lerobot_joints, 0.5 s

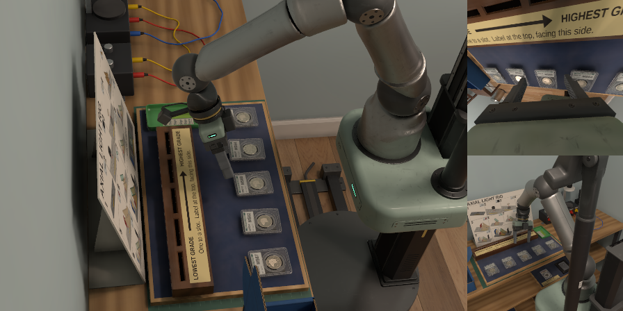R joints -30 27 -32 109 30 72 -15, 445 98 913, -33 27 -91, -7 -96 -26, 78. Torso joints 448. Camera 642 1015 2043, -15 -63 -76, -99 14 7
{"j1.pos": -29.9, "j2.pos": 26.9, "j3.pos": -31.6, "j4.pos": 108.6, "j5.pos": 30.5, "j6.pos": 72.1, "j7.pos": -15.5, "grip.pos": 71, "t1.pos": 447.9}

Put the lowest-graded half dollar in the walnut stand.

{"j1.pos": -44.7, "j2.pos": 33.9, "j3.pos": -30.2, "j4.pos": 101.9, "j5.pos": 27.0, "j6.pos": 78.2, "j7.pos": 4.4, "grip.pos": 71, "t1.pos": 447.3}
